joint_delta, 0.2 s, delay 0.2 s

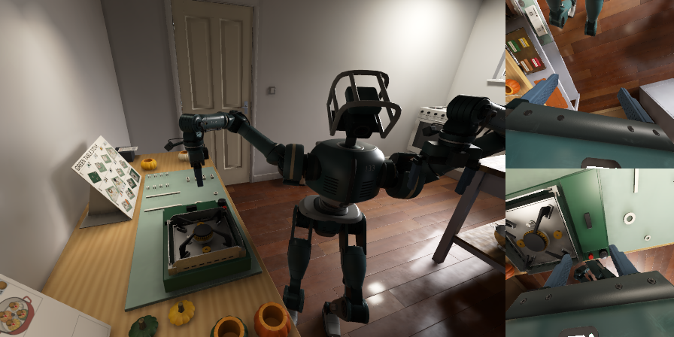R joints 41 126 -34 99 -59 100 48, 227 -554 227, -3 4 -100, -87 -50 0, 70. L joints 155 42 -110 107 142 -102 62, 309 171 327, 0 0 -100, 0 100 0, 110. Torso joints 314. Base. Camera 932 -230 618, -90 -15 -42, -18 98 2

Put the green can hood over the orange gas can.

done
